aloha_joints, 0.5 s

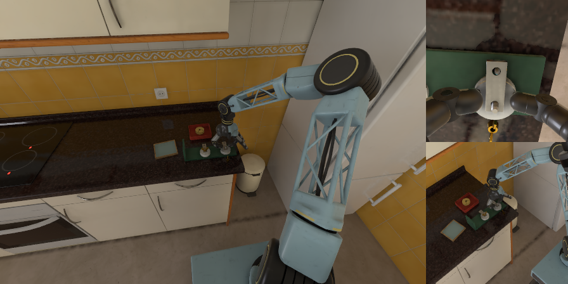R joints 38 47 54 105 132 -53 -52, 711 -2 38, 1 0 -100, -1 -100 0, 29, tips 0 -28 158, 30 113 166, 0 24 160, -30 113 166. Torso joints 508. Camera 21 189 764, 71 -12 -70, -17 -99 0
[0.670, 0.827, 0.936, 1.834, 2.306, -0.927, -0.905, 0.19, 0.000, -0.028, 0.158, 0.030, 0.113, 0.166, 0.000, 0.024, 0.160, -0.030, 0.113, 0.166, 0.508]

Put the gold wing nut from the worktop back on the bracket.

[0.677, 0.817, 0.947, 1.834, 2.315, -0.936, -0.910, 0.20, 0.000, -0.029, 0.158, 0.030, 0.124, 0.158, 0.000, 0.025, 0.160, -0.030, 0.124, 0.158, 0.508]
